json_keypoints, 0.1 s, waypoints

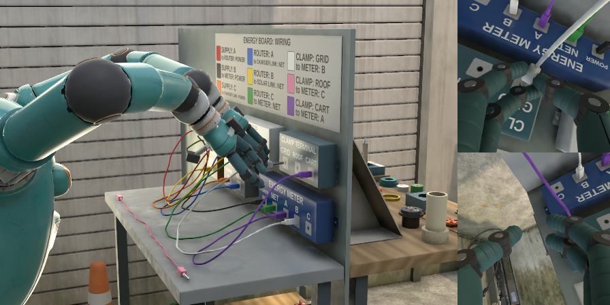R 526 -281 210, 67 -1 -74, 30 92 26, 25, tips 0 -21 145, 12 21 147, -12 20 147. L 615 -98 203, 66 -5 -75, -22 94 -26, 0, tips 0 8 144, 12 -14 148, -12 3 143. Base. Camera 27 -1455 510, 34 92 -19, 94 -35 -1
{"right": {"points": [445.5, -280.5, 299.2, 519.6, -301.6, 204.5, 532.9, -260.8, 216.3], "thumb": [0.0, -21.2, 145.2], "index": [11.5, 20.7, 147.1], "middle": [-11.5, 20.2, 146.7]}, "left": {"points": [535.7, -91.7, 293.1, 612.4, -88.5, 200.4, 616.9, -107.3, 205.6], "thumb": [0.0, 7.7, 144.1], "index": [11.5, -13.5, 147.9], "middle": [-11.5, 3.3, 143.3]}, "base": [0.0, 0.0, 0.000]}

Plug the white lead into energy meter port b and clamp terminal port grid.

{"right": {"points": [445.9, -280.9, 299.0, 520.2, -300.7, 204.2, 532.8, -259.9, 215.9], "thumb": [0.0, -20.2, 144.7], "index": [11.5, 20.3, 147.0], "middle": [-11.5, 20.8, 146.7]}, "left": {"points": [540.2, -91.9, 293.0, 617.5, -88.6, 200.6, 621.9, -107.4, 205.8], "thumb": [0.0, -6.5, 136.9], "index": [11.5, 4.8, 140.6], "middle": [-11.5, 9.1, 140.0]}, "base": [0.0, -0.5, 0.000]}
